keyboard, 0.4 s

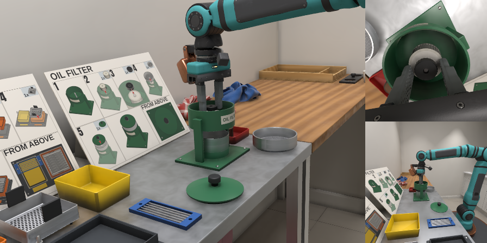R 59 257 1046, 1 100 0, -82 1 -57, 43. Camera 401, -2 27 96, 100 6 0

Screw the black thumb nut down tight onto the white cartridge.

> q47
